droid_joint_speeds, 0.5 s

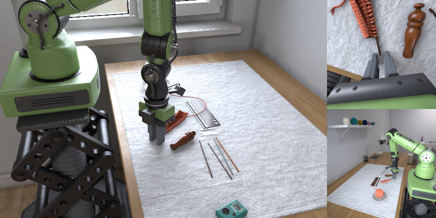R joints 16 60 -26 126 -22 -3 112, 283 -165 14, 0 0 -100, 61 -79 0, 18. Torso joints 222. Camera 133 -842 584, 20 81 -56, 97 -24 0

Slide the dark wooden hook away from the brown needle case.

[0.00, 0.00, 0.00, 0.01, 0.00, -0.01, 0.00, 1.00, 0.000]
